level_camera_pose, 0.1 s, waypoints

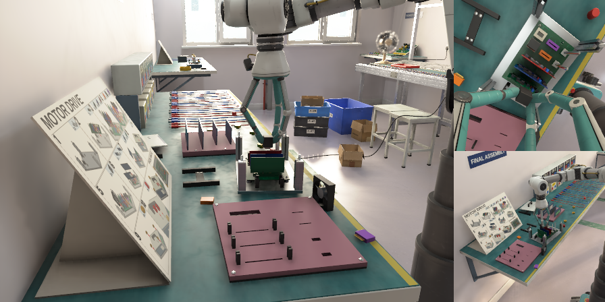R 105 244 815, 5 100 0, 100 -5 9, 10, tips 0 -24 198, 3 4 198, -3 4 199. Base. Camera 361, 0 32 95, 100 1 0
R526561454505600500600495509010t500500500i500500500m500500500 B500500500

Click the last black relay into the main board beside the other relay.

R521560471508600501600492503056t500539485i458473472m542474471 B500499500
